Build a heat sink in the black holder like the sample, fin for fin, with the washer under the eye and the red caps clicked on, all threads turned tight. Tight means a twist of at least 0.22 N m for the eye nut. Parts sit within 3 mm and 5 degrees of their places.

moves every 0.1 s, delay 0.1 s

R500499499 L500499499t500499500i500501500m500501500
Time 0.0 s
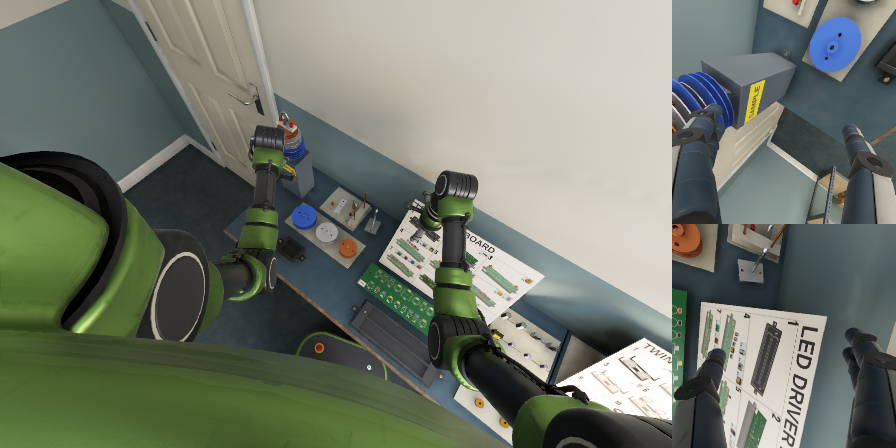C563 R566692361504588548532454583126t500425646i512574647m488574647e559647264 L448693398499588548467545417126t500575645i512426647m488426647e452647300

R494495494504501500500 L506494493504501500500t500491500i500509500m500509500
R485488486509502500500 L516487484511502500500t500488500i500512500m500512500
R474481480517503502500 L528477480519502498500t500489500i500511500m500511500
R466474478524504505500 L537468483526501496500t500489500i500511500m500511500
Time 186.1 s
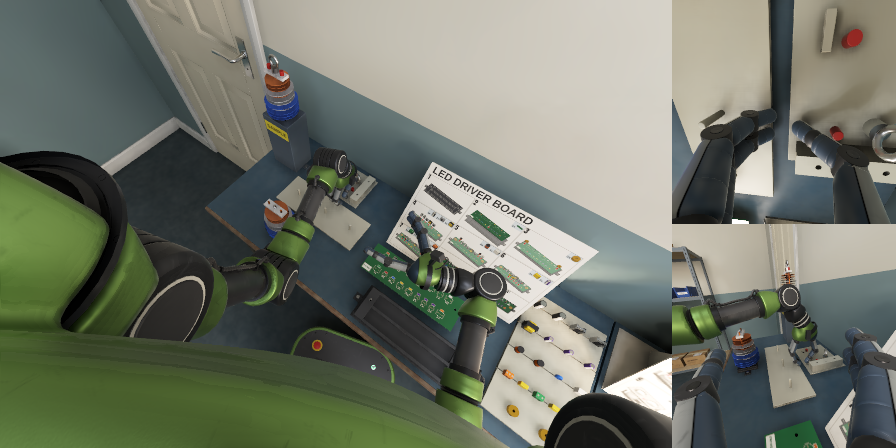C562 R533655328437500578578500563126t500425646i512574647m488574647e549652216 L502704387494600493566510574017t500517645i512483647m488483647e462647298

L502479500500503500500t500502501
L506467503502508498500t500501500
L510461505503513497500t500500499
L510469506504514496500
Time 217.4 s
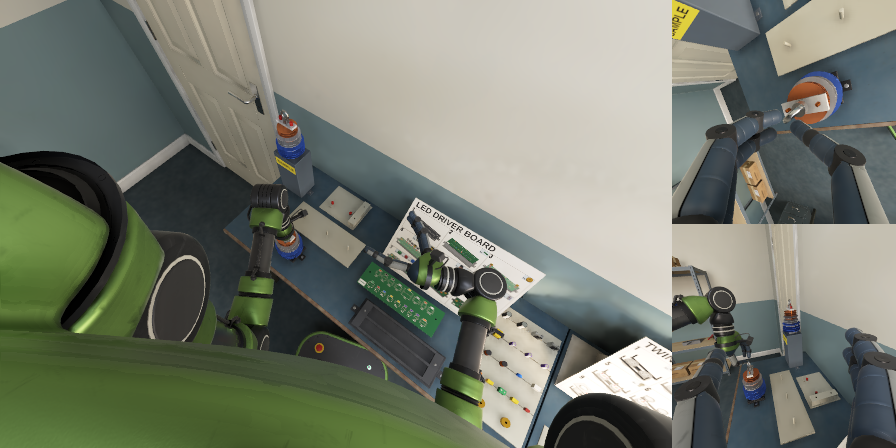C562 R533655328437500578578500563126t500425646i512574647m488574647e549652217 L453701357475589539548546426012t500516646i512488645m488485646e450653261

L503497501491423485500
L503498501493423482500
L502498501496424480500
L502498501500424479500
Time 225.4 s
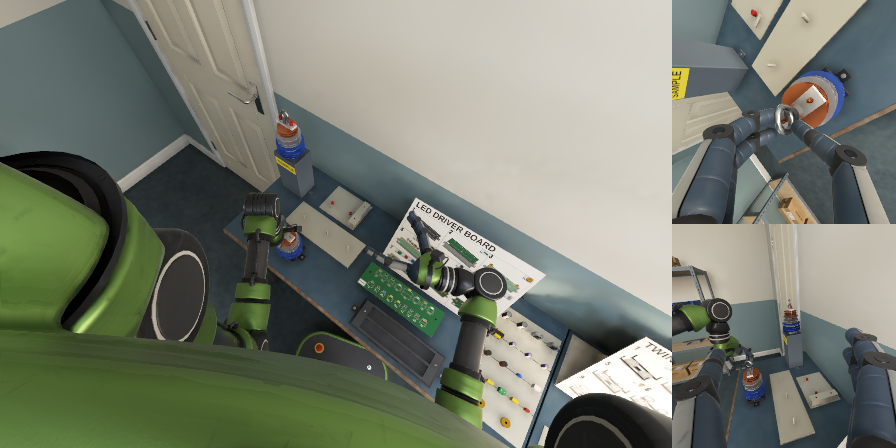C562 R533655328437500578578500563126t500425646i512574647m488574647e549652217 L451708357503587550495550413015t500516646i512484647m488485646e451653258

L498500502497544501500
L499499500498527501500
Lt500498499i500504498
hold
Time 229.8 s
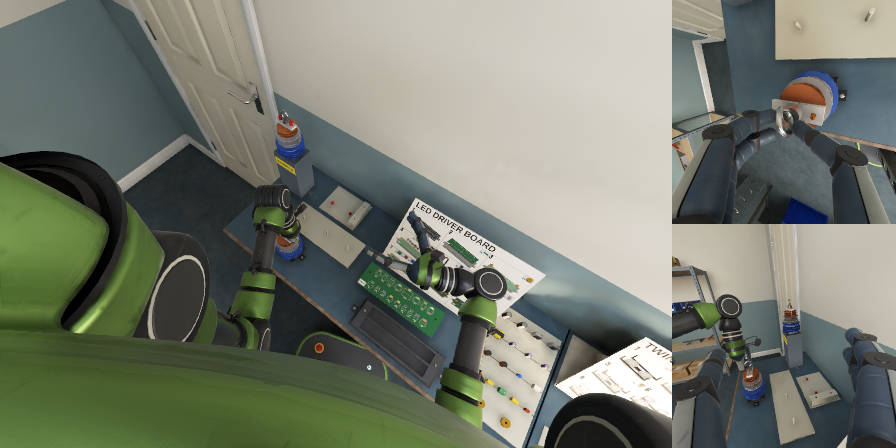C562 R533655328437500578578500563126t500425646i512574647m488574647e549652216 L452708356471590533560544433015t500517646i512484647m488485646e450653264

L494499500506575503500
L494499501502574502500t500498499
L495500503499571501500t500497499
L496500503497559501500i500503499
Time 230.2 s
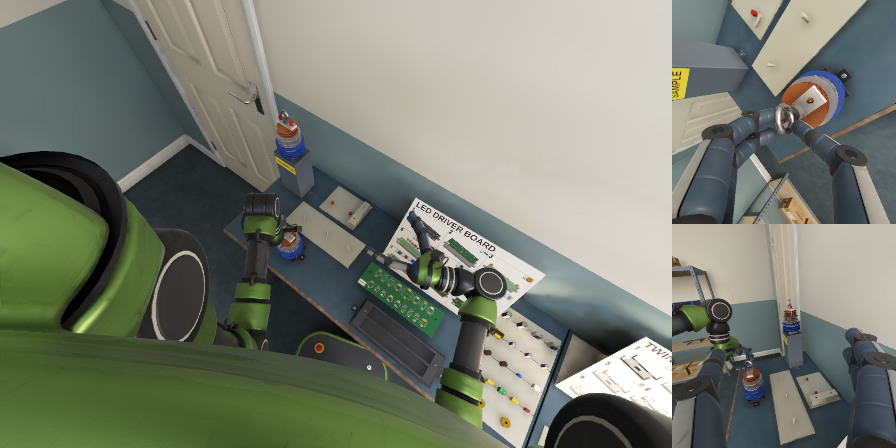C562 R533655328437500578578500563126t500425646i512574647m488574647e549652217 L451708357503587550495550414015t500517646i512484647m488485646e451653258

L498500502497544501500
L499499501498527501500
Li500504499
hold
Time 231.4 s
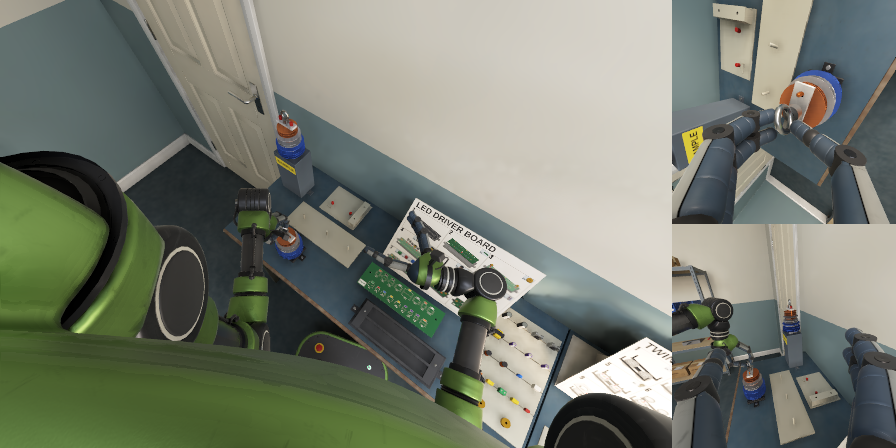C562 R533655328437500578578500563126t500425646i512574647m488574647e549652216 L451708357521588543461548422013t500515645i512484647m488485646e451653261

L505485494502437499500i500505498
L505481494499430499500t500501500
L506481496496426498500
L505483498493424496500i500498501
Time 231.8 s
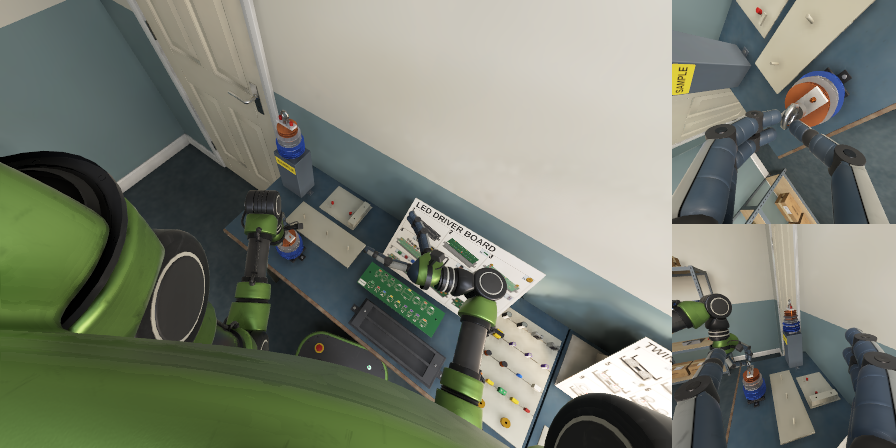C562 R533655328437500578578500563126t500425646i512574647m488574647e549652216 L452704357492587549515550414011t500515645i512489645m488485646e450653258

L505489499490424493500t500501500i500496501
L504493500489424489500i500496501
L504497501490424485500
L503498501493423482500
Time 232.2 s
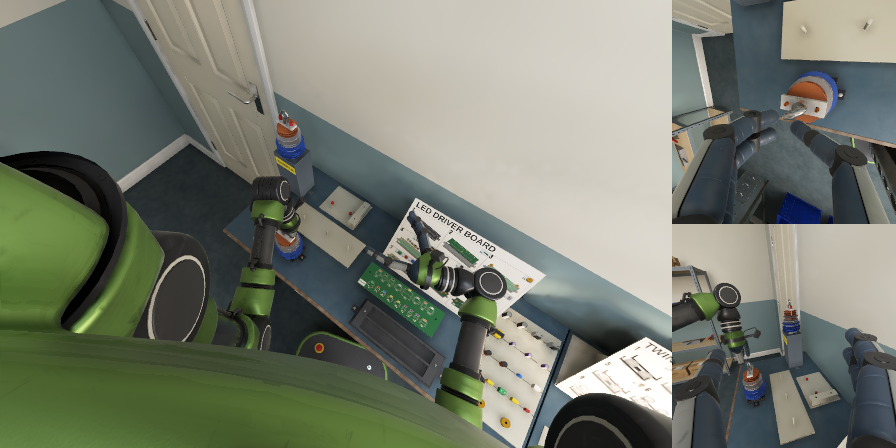C562 R533655328437500578578500563126t500425646i512574647m488574647e549652216 L453701356468592523576539448013t500516645i512486646m488485646e451653266

L502498501496424480500
L501498501500424480500
L501498501504424481500
L501499501507424483500
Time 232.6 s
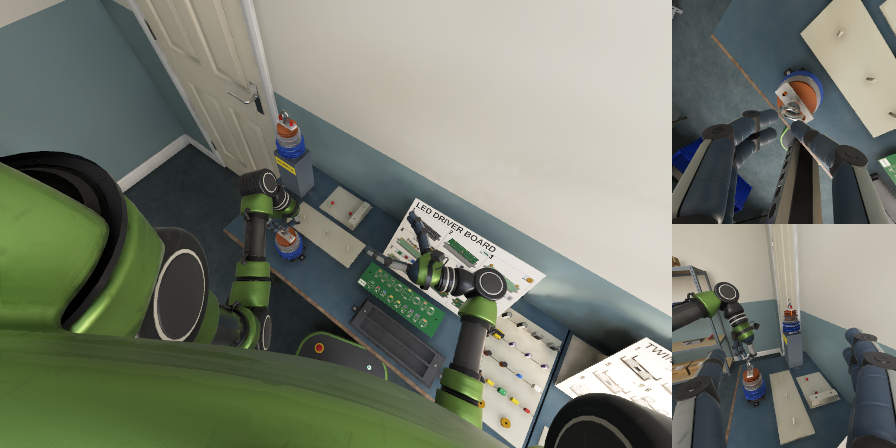C562 R533655328437500578578500563126t500425646i512574647m488574647e549652216 L454700356480598497596521521014t500516645i512485646m488485646e451653269

L501499500509426487500
L501500500510430490500
L501505500508443494500
L501511500506458497500
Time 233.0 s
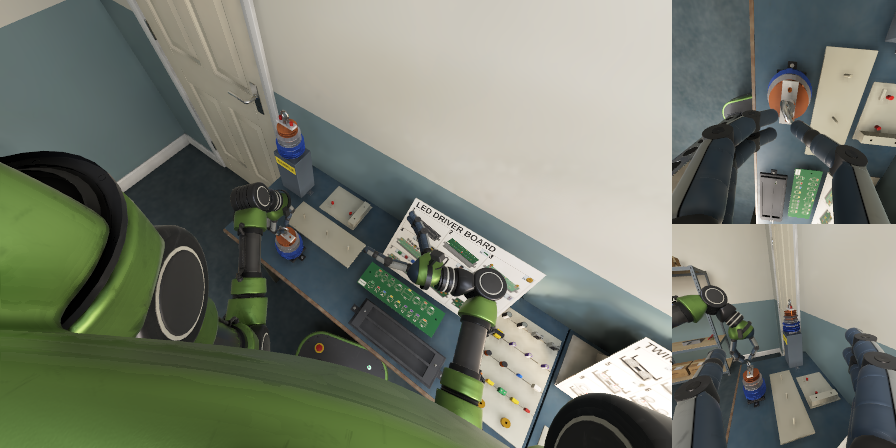C562 R533655328437500578578500563126t500425646i512574647m488574647e549652216 L454700357497600496555505584014t500516645i512485646m488485646e451653260

L501518500504475499500
L500521500
L500518500501502500500
L500512499499515501500
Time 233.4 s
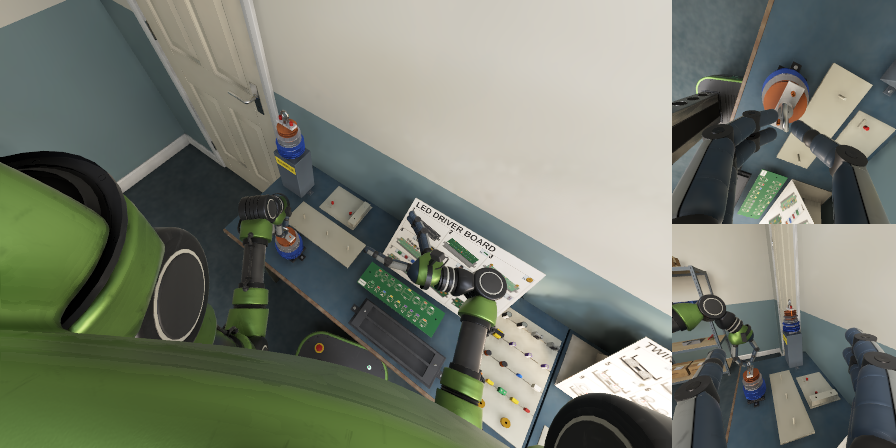C562 R533655328437500578578500563126t500425646i512574647m488574647e549652216 L454706357500600499529501596014t500516645i512485646m488485646e451653255

L500506498497534502500
L500502497494550504500
L499500497493564507500
L500500498492571510500
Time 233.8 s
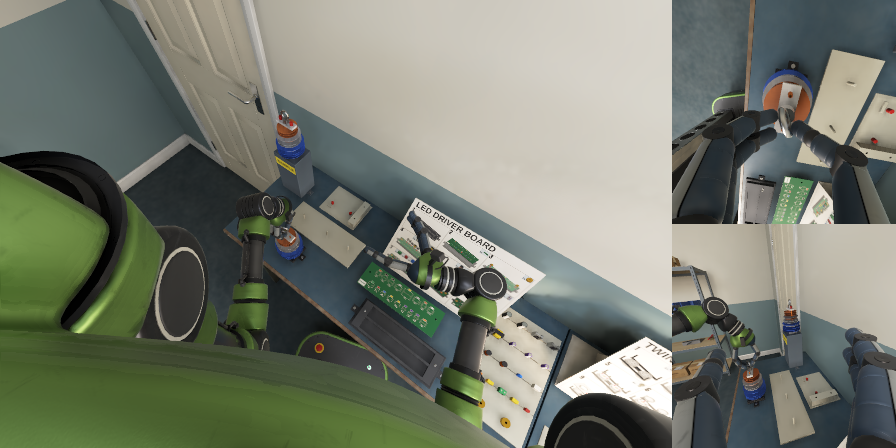C562 R533655328437500578578500563126t500425646i512574647m488574647e549652216 L454708357496600496559506580015t500517645i512485646m488485646e451653258

L500500497492574513500t500499500
L500499497494575516500
L499499496497575518500t500496498i500503499m500502499
L499499496500575519500t500492497i500506498m500505498
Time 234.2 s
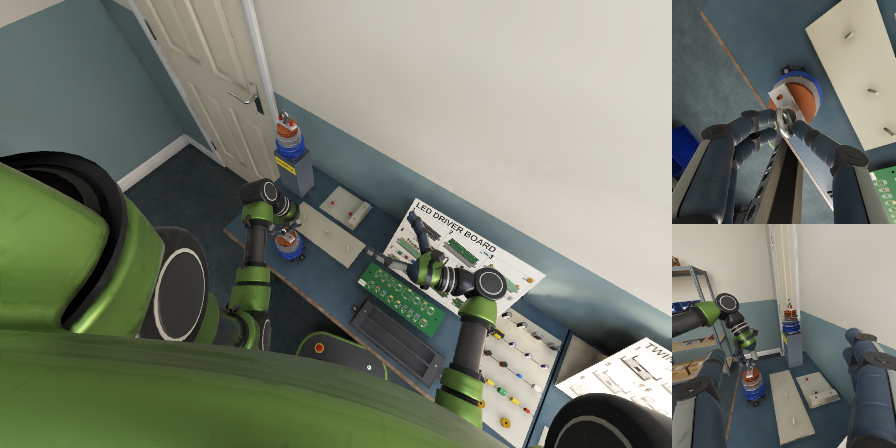C562 R533655328437500578578500563126t500425646i512574647m488574647e549652216 L454708356478597498596522516016t500517646i512484646m488485646e451653267

L498500495504575518500
L497499496506576516500t500493498i500507498m500504499
L496499496508576512500t500496499i500505498
L495498497509576509500t500498500i500504499
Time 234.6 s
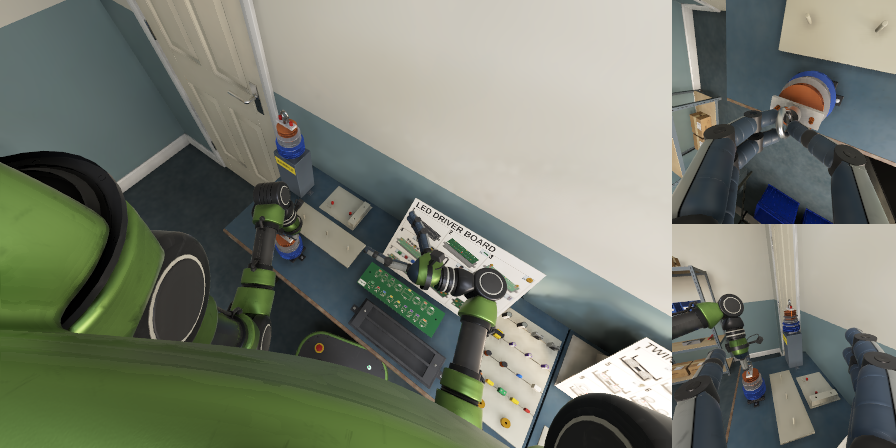C562 R533655328437500578578500563126t500425646i512574647m488574647e549652216 L452708356468591525573541446006t500512644i512487646m488490644e450653266

L495499498508575506500t500499500i500501500m500499501
L494499499506575503500t500501500m500498501
L495499501502574502500t500501500i500500501m500498501
L495499502499571501500t500501501m500498501
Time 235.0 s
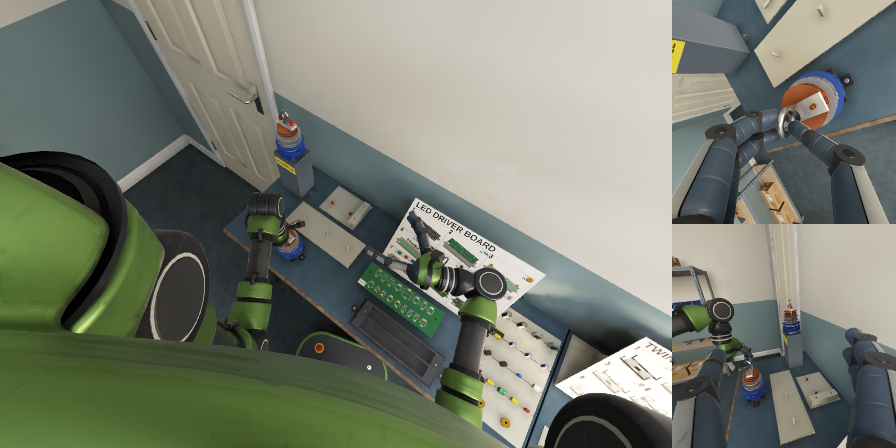C562 R533655328437500578578500563126t500425646i512574647m488574647e549652216 L451708357494587549512550414008t500513644i512487646m488490645e450653259

L496500503497559502500t500501501m500498501
L498500502497544502500i500501499m500498501
L499500501498527501500
hold
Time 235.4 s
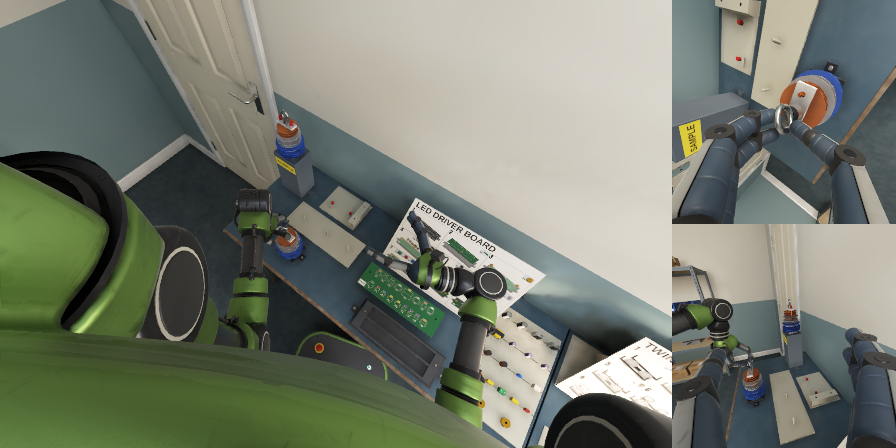C562 R533655328437500578578500563126t500425646i512574647m488574647e549652216 L451708358522588543460548422012t500515645i512485647m488488646e451653261

Li500502499
Lm500499500
hold
Li500502499
L500499498500499500500
L500499497501493500500
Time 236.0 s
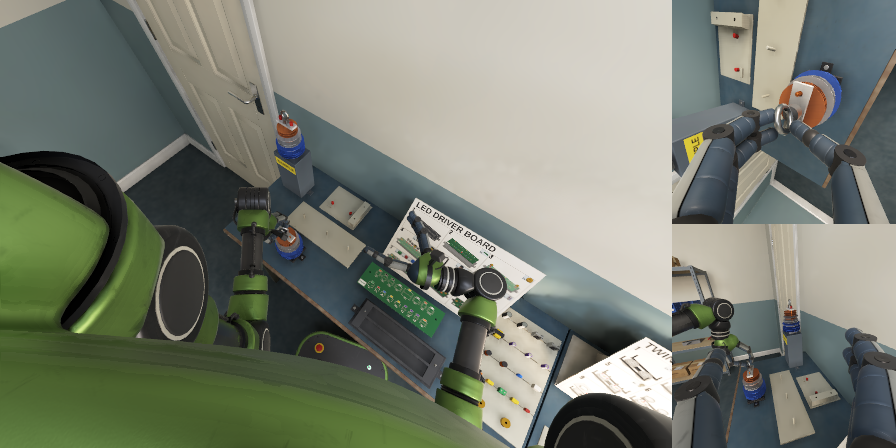C562 R533655328437500578578500563126t500425646i512574647m488574647e549652216 L451708358525588540454547425013t500515645i512484647m488487646e451653262

L500499496502484499500
L502496495503467499500
L503492494503451499500
L505485494501438499500t500501500i500501499m500499500
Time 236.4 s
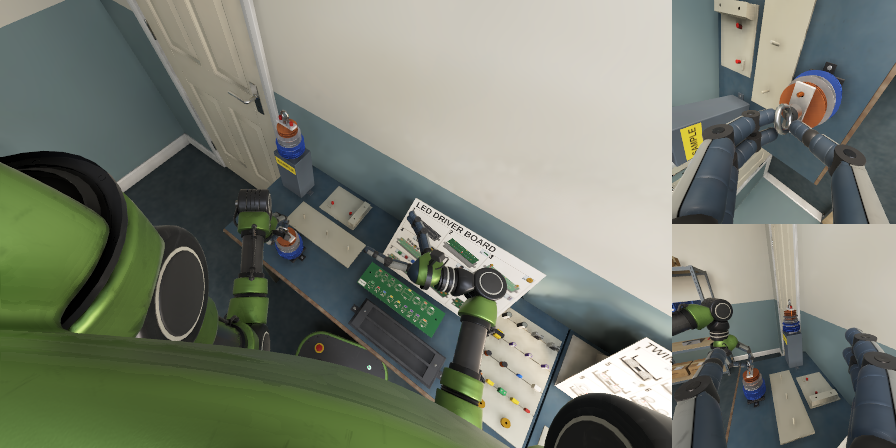C562 R533655328437500578578500563126t500425646i512574647m488574647e549652216 L451708357519587544465548420012t500515645i512484647m488486646e451653260

L505481495499430499500
L506481496496426498500
L506483498493425496500t500501500m500499500
L505489499490424493500
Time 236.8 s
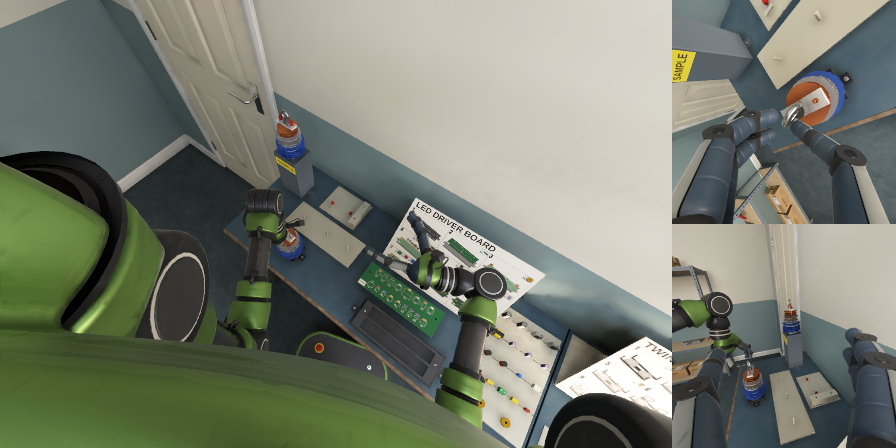C562 R533655328437500578578500563126t500425646i512574647m488574647e549652217 L452703357487587547523549416013t500516645i512485646m488486646e450653260

L505493500490424489500
L503497500490424485500
L503498500493424482500
L502499501496424480500
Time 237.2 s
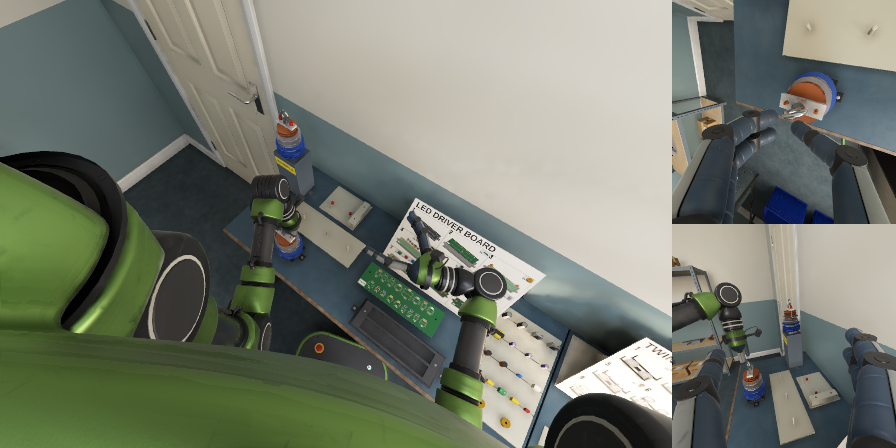C562 R533655328437500578578500563126t500425646i512574647m488574647e549652216 L453701356468593519582538456014t500516645i512485646m488485646e451653268

L502498501500424480500
L501498501504424481500
L501499501507425483500
L501499501509426486500
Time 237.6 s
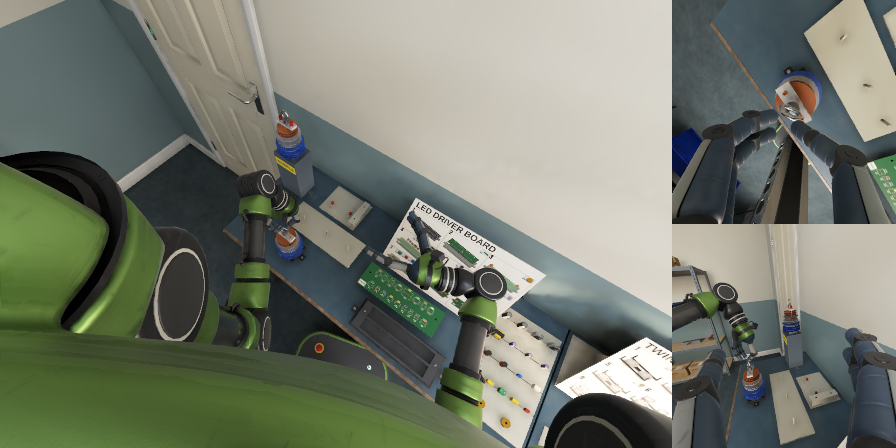C562 R533655328437500578578500563126t500425646i512574647m488574647e549652216 L454700356482598496594518530014t500516645i512485646m488485646e451653268

L501500501509431490500
L501504500508443494500
L501511500506458497500
L501518499504475498500
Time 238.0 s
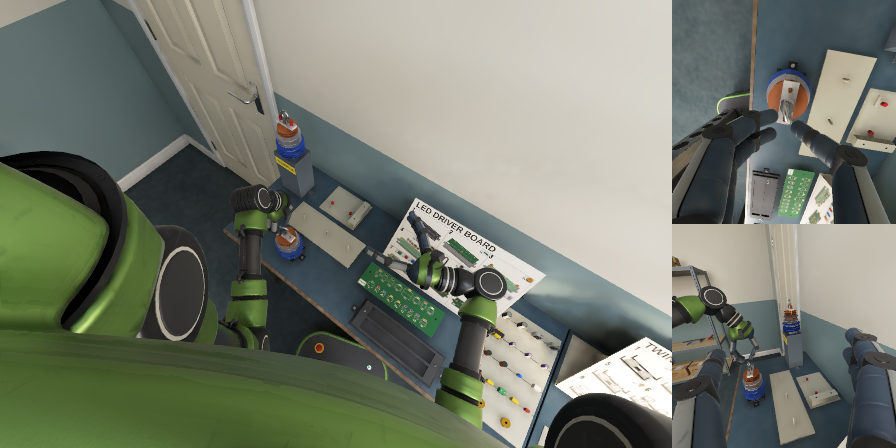C562 R533655328437500578578500563126t500425646i512574647m488574647e549652216 L454701357498600496549504587014t500516645i512485646m488485646e451653258

L500522499
L500518499501502500500
L500512499499515501500
L499506499497534503500
